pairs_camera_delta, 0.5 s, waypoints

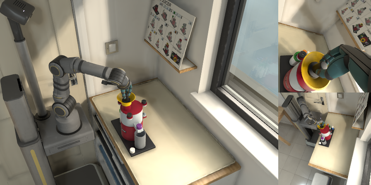R -66 14 1381, -2 78 62, 41 -56 72, 17, tips 13 23 104, 18 53 106, 4 52 105. Base. Camera 1177, 0 -78 -62

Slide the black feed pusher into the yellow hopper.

position x=+0 y=+1 z=+0 grip=+5 thumb thumb_x=+0 thumb_y=-3 thumb_z=+0 index index_x=+0 index_y=+2 index_z=+0 middle middle_x=+0 middle_y=+3 middle_z=+0 | base forward=+0 left=+0 turn_left=+0.0
